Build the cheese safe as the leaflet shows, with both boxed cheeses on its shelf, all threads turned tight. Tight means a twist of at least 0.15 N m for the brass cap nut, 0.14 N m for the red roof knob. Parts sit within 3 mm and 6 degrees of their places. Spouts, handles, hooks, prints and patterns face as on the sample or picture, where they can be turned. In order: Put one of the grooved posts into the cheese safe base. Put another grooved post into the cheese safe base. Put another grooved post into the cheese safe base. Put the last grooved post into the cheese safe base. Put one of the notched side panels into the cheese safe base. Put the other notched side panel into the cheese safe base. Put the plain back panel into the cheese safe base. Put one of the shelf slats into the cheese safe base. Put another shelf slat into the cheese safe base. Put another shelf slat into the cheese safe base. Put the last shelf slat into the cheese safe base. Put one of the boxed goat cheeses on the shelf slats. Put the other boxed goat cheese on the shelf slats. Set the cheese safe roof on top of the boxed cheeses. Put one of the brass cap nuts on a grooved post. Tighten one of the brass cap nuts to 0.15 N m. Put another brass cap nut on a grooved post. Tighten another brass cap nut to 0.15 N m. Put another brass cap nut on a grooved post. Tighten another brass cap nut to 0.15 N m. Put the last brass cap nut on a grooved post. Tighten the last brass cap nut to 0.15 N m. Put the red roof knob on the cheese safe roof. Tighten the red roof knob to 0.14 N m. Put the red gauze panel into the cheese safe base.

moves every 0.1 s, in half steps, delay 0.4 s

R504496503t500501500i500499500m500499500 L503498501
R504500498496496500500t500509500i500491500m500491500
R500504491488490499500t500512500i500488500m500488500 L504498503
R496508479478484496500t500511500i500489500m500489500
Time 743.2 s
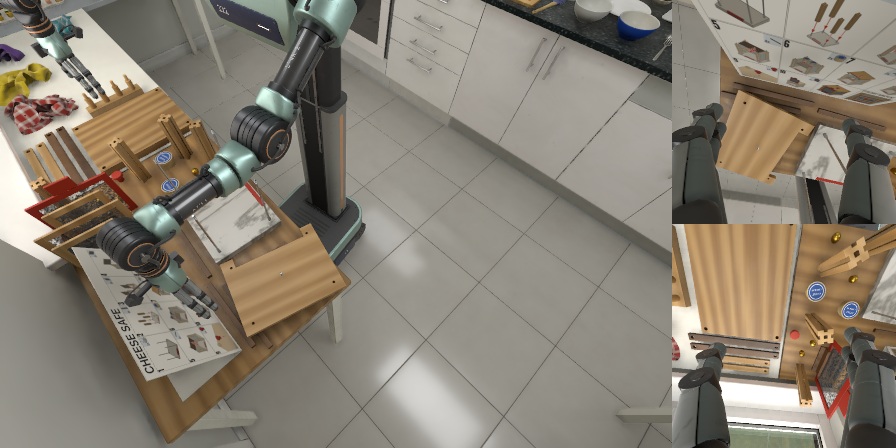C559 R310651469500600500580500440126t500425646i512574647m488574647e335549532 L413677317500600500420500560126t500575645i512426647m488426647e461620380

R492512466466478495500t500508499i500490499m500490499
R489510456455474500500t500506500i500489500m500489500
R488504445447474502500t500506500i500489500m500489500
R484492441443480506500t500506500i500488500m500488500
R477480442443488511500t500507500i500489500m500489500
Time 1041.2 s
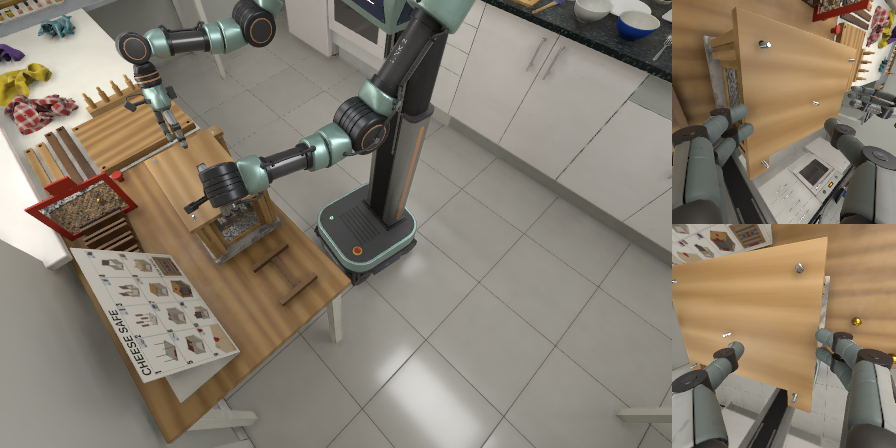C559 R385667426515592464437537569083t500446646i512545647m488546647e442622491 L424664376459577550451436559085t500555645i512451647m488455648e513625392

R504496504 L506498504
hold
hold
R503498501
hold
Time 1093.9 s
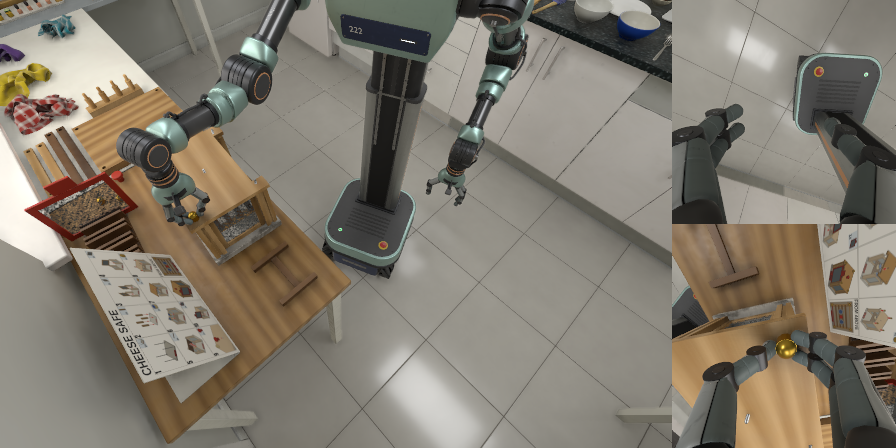C559 R407673365500600501409501460014t500484645i512516646m488515646e444626434 L597750432500600500408500539090t500554645i512447647m488447647e625645490

R499496498500608500500
R497496499500610500500t500509496i500493497
R496496502500610500500t500508497i500493497m500493497
R496496502500610500500t500507497i500494497m500494497
R496496502501612502500i500494498m500494498
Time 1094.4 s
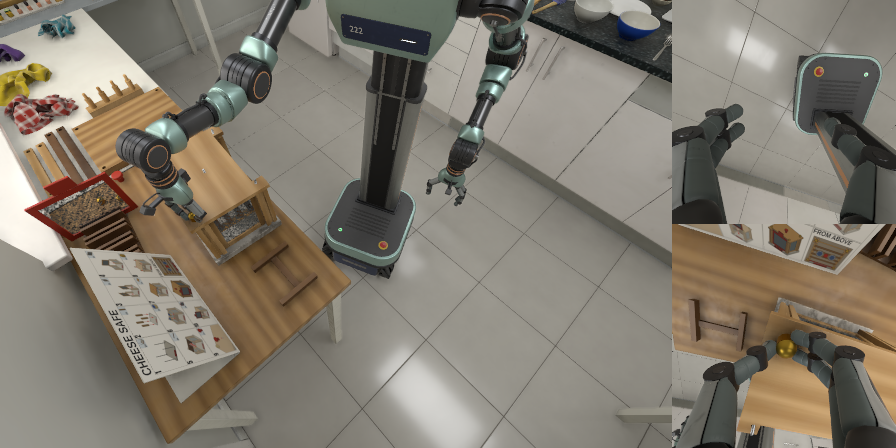C559 R407673365501600501418500558014t500485645i512516646m488515647e444625434 L597750433500600500408500539090t500554645i512447647m488447647e625645490

R497496504501584502500
R499496503498542501500t500508496i500492497m500492497
hold
Rt500508497
Rt500510496i500491497m500491497
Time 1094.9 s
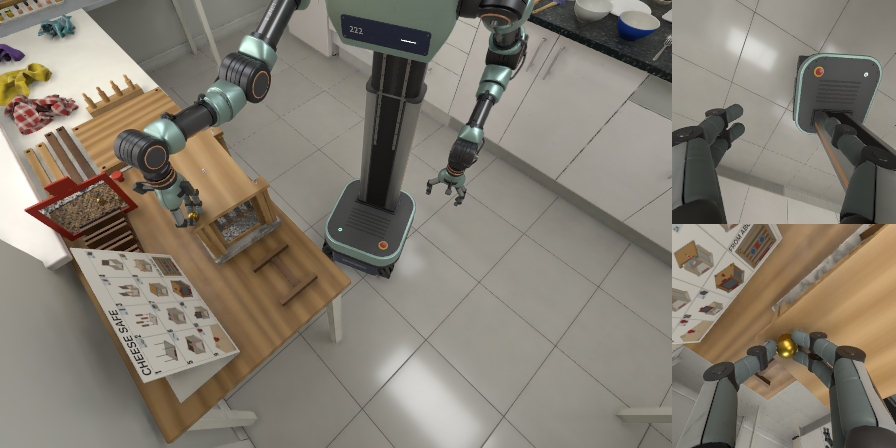C559 R407673364501600500509500600014t500485645i512516646m488516646e444625434 L597750432500600500408500539090t500554645i512447647m488447647e625645490

R499494503500496500500t500505499i500496499m500496499
R499494503500488500500t500500499i500500501m500501500
R501494502500462500500t500499500i500502500m500502500
R502496504500424500500t500497500i500502500m500502500
R504498503500398500500t500496500i500503499m500503500
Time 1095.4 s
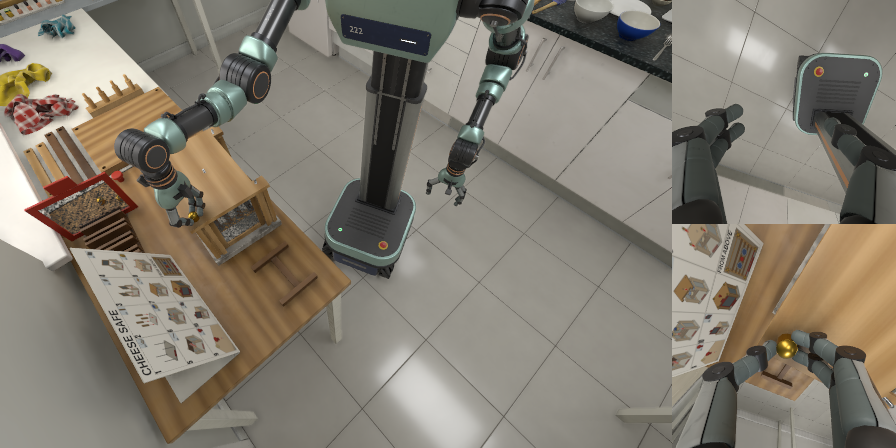C559 R407673364501600500527500596014t500485645i512516646m488516646e444625434 L597750432500600500408500539090t500554645i512447647m488447647e625645490

R504500503500390500500t500494500i500505500m500505500
R504498503500392500500t500494500i500504500
R504498504500392500500
R504498504500390500500
R503500505500392500500
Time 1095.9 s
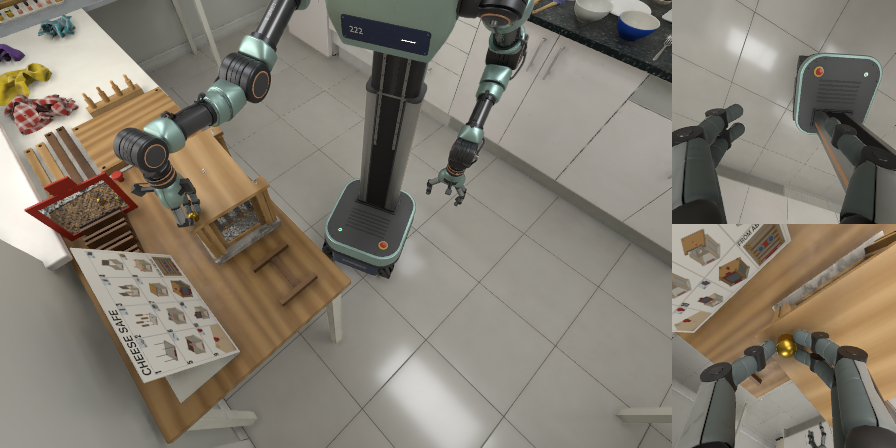C559 R407672364501600500476500597020t500482645i512519647m488519647e444625434 L597750433500600500408500539090t500554645i512447647m488447647e625645490

R501498506500392500500
R500498504500388500500
R500498504500390500500
R500498504500390500500
R500498504500390500500
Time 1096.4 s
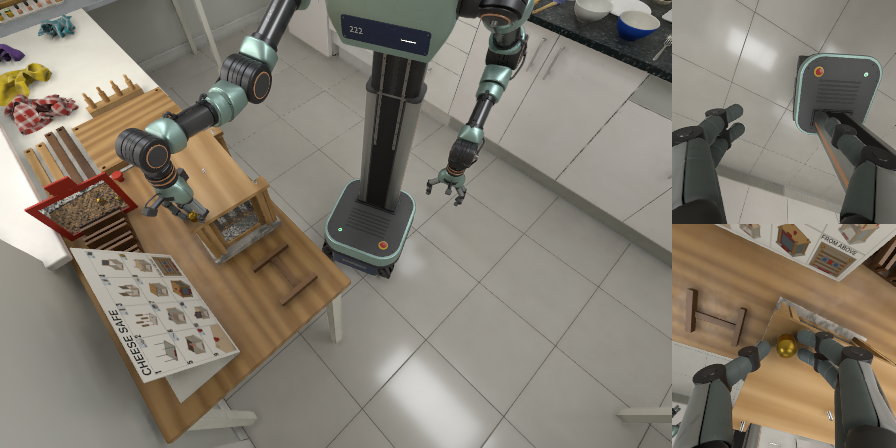C559 R407672365500600501405500530030t500476645i512523647m488523647e444625434 L597750432500600500408500539090t500554645i512447647m488447647e625645490

R499498503500390500500
R497498504500390500500
R497496504500390500500
R499498503500392500500
R499498503499388498500
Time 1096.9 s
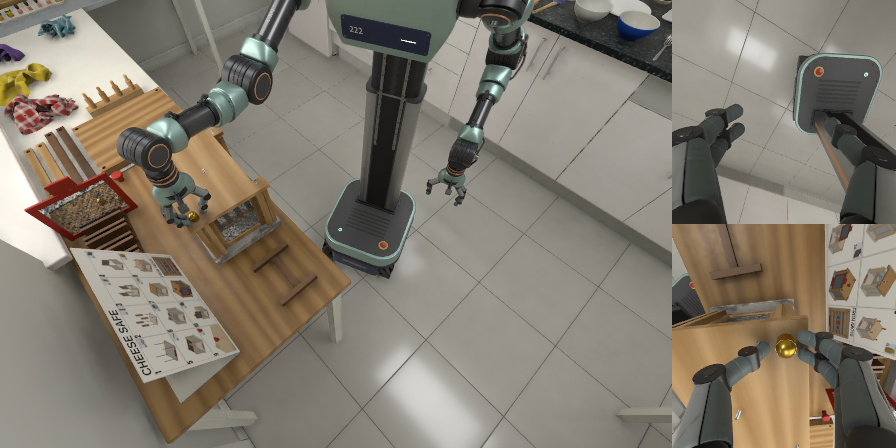C559 R407673365499600501426500433030t500476645i512523647m488523647e444627435 L597750432500600500408500539090t500554645i512447647m488447647e625645490

R499498503500390500500
R498498501500390500500
R500498500500390500500
R500496500500392500500
R500498500500390500500
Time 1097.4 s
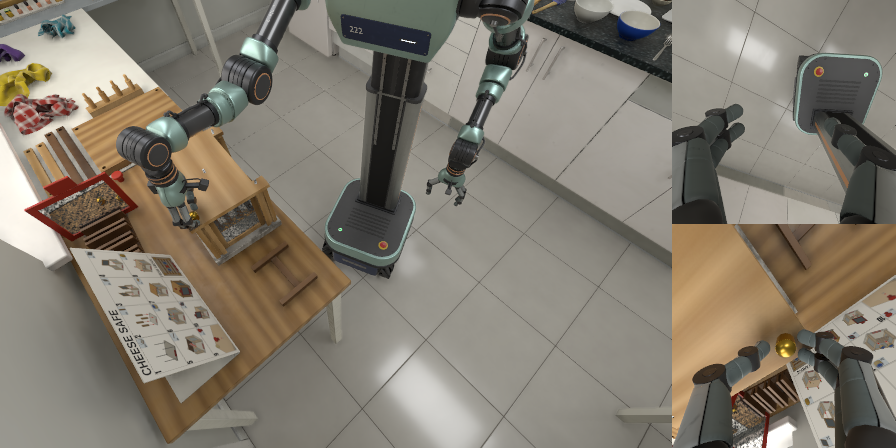C559 R407673366500600500520500402030t500476645i512523647m488523647e444627435 L597750432500600500408500539090t500554645i512447647m488447647e625645490

R500498500500388500500
R500498500500390500500
R500496500500390500500
R502498499500390500500
R503498501500390500500
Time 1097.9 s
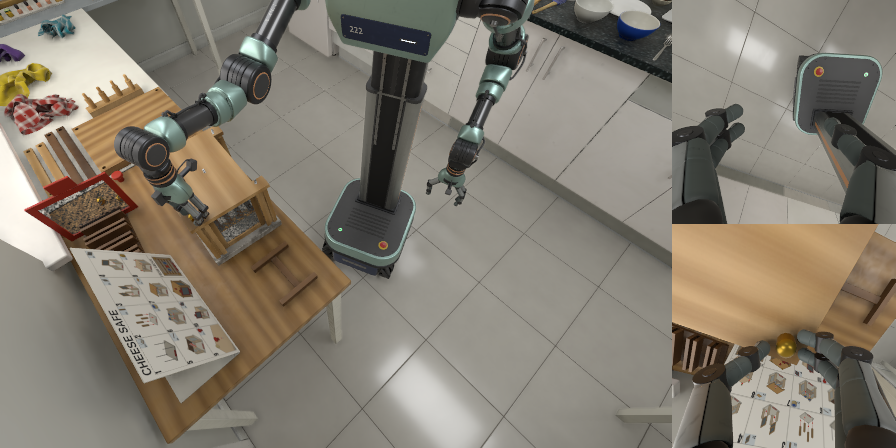C559 R406673365500600500594500467030t500476645i512523647m488523647e444626435 L597750432500600500408500539090t500554645i512447647m488447647e625645490

R503498501500412500500
R503498501498458501500
hold
R502498504500500500500
hold
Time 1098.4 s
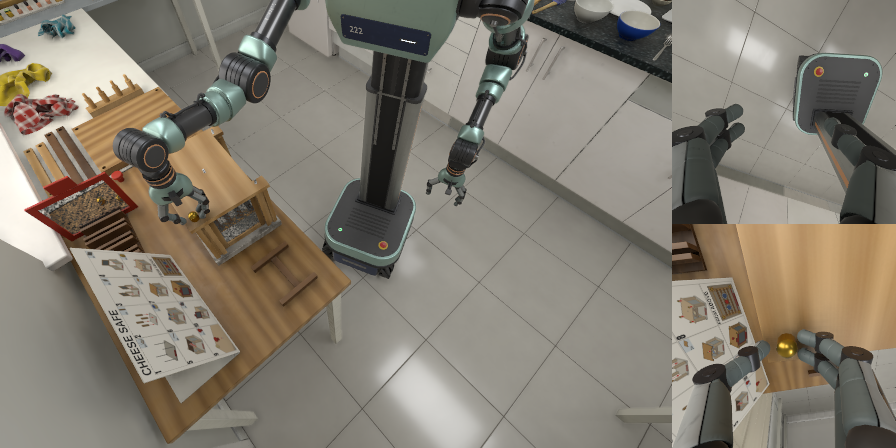C559 R406673365501600500577500564030t500476645i512523647m488523647e443625434 L597750432500600500408500539090t500554645i512447647m488447647e625645490

R499498503500502500500t500504501i500495500m500495500
R499498503500504500500
R498498505500506500500t500505500i500495500m500494500
R500498504t500506500i500495500m500494500
Rt500504499i500497499m500497499
